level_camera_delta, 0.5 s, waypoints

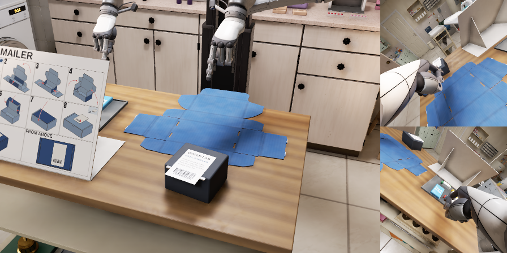R -291 502 1341, 0 100 -3, -25 -2 -97, 0, tips 28 88 99, 25 116 133, 5 43 70, -10 43 72. L 90 424 1036, -3 100 -5, 38 6 92, 0, tips 28 -88 99, 25 -117 133, 5 -44 70, -11 -43 71. Base. Camera 1410, 1 51 86, 100 -1 0

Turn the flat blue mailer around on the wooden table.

R594520321488485502500t500503495i500500501m501499500r500499500 L650609541485533509500t501497495i500502501m500500499r500500500 B500500500
